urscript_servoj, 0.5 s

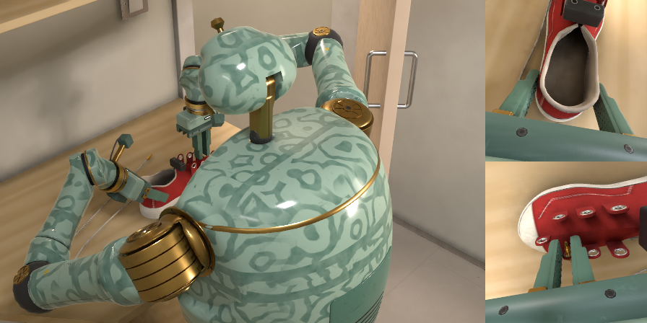R joints 105 52 -103 109 -117 98 -149, 461 -244 83, 0 1 -100, 8 100 1, 13. L joints 62 18 -62 94 -120 75 -55, 464 -82 59, -5 -74 -67, -100 7 -1, 63. Torso joints 327. Base. Camera -557 746 1041, 55 -61 -57, -75 -66 -1
servoj([1.8397, 0.9036, -1.8001, 1.9090, -2.0441, 1.7082, -2.5921]) # right
rq_move(226) # right
servoj([1.0745, 0.3102, -1.0794, 1.6345, -2.0934, 1.3114, -0.9607]) # left
rq_move(108) # left
set_torso([0.327])
set_base([0.000, 0.000, 0.0000])

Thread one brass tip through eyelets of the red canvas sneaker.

servoj([1.8350, 0.9022, -1.8013, 1.9037, -2.0444, 1.7030, -2.5935]) # right
rq_move(255) # right
servoj([1.0737, 0.3104, -1.0787, 1.6353, -2.0944, 1.3100, -0.9587]) # left
rq_move(131) # left
set_base([0.000, 0.000, -0.0002])
